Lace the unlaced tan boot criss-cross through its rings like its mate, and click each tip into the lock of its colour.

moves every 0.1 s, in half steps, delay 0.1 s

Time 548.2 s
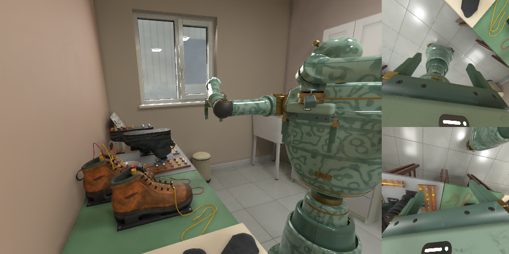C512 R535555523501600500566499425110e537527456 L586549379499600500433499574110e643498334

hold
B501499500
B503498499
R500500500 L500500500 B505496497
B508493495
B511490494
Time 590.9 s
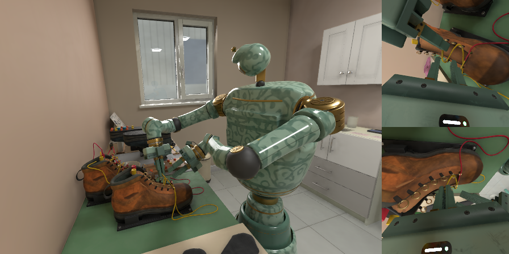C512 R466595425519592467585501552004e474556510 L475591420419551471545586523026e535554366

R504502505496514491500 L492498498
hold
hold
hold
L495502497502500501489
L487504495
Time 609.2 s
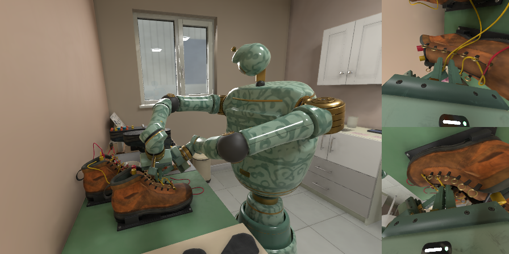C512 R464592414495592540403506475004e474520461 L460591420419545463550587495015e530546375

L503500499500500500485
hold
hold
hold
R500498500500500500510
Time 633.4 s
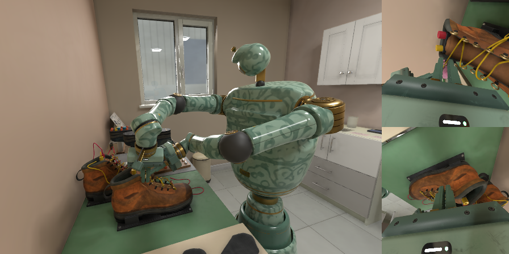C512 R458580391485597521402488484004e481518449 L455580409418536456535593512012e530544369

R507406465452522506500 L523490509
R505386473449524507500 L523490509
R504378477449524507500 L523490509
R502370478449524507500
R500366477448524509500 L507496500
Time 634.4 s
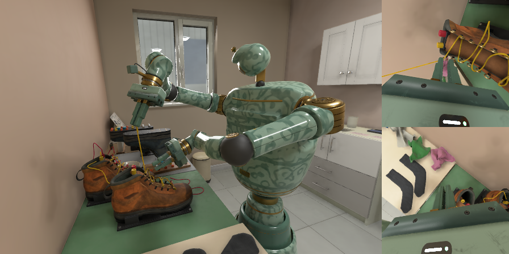C512 R455523382466579450411489543004e472506477 L460578411418536456535593512012e531545369

R498374487456522507500
R499382490464518506500
R499392490470514508500
R502412492478510506500
R503438495484506504500
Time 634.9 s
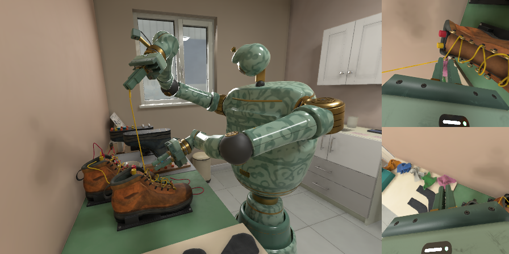C512 R454497380454562436419500559004e474498477 L460578411418536456535593512012e531545369

R502466497
L502498501
R504490498
R504492500499500502500
hold
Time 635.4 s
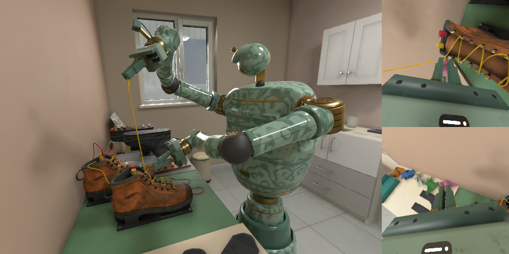C512 R454493380453559435420502560004e475497477 L460578411418536456535593512012e531545369

hold
R504496498
hold
hold
L504500500
hold
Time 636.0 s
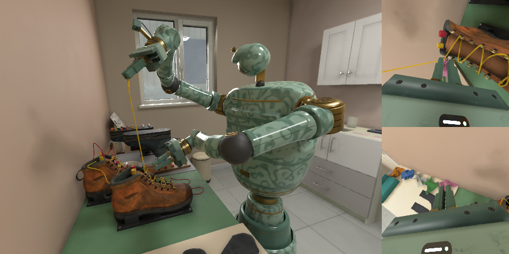C512 R454493379452559435420501560004e475497477 L460578411418536456535593512012e531545369

hold
hold
R501504503498506496500 L506486501502504501514
R497514505494512490500 L511474504503510502500
R494530506493522480500 L517462507503514502500
R489546510494530471500 L517458507504514500500
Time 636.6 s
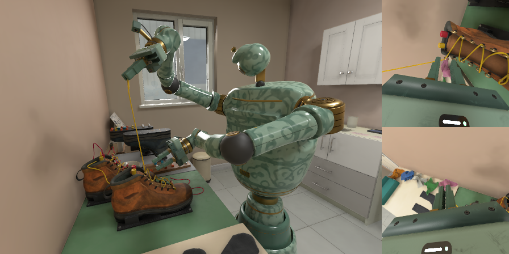C512 R453495380452560436424507564004e475498477 L462575412416536460534593512026e531543366

R486560512495538465500 L514462508506514501500
R483572513493542461500 L512470507505512503500
R483574513491544460500 L508482502
R482572515491546460500
R484566516493546461500 L500498500
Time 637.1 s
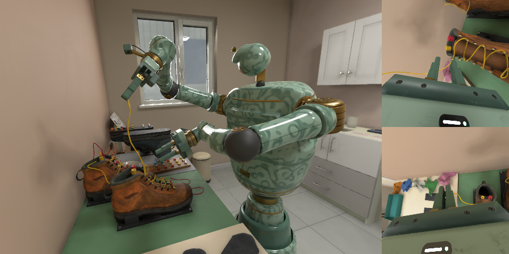C512 R449512383454573449458532585004e473505475 L464568413412536470534593512026e532539361

R484566516494544459500
R485568517492544458500e494524499 L502498501
R488566521491544460500e492528505
R490564524491544460500
R494564526491544460500
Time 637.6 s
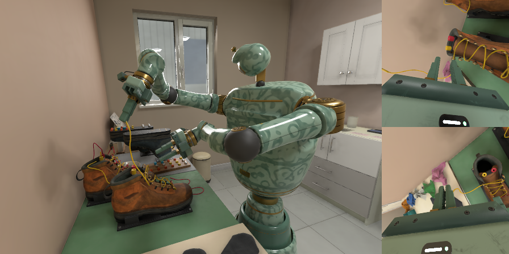C512 R445528387464584460504544590004e471511474 L464568413412536469534593512026e532539361

R497566528492544458500
R501564533492544458500
R504562540492544458500
R509560545491544460500
R513560549491544460500
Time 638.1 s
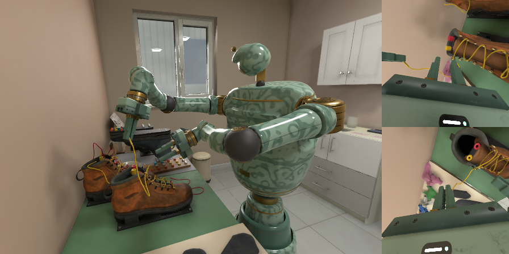C512 R445547396484592465559537572004e468526481 L464568413412536470534593512026e532539361

R516560551492542458500
R519562555492542458500 L497500498
R520562556492542458500 L490504497
R519564555493536465500 L482506494
R518566552495526474500 L478508494
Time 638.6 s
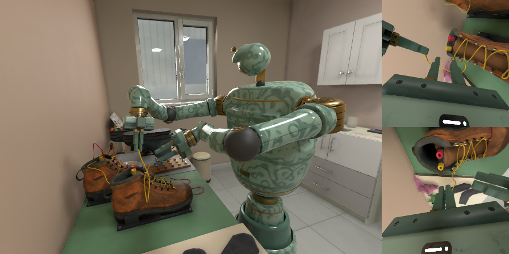C512 R448562409503592461589516543004e468540493 L463568413412536469534593512026e532539361

R513554540497516485500 L481506493
R510536527 L487504495e497490501
R505516512 L493502496
L498500499
hold
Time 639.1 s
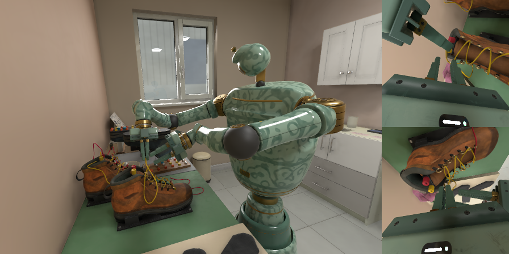C512 R451573418509590458595505530004e471550503 L459570411412536469534593512026e532537361

hold
hold
hold
hold
hold
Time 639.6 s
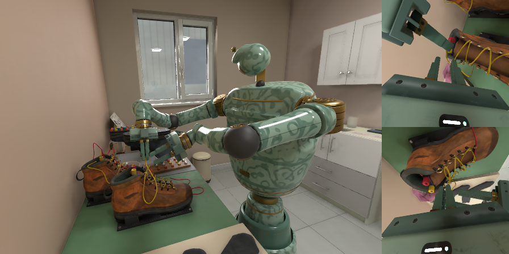C512 R451573418509590458595505531004e471550503 L459570411412536469534593512026e532537361

L494502499508500502489
L486508496516502505500
L478512494524502507500
L473514491528502507500
L475512492528502507500
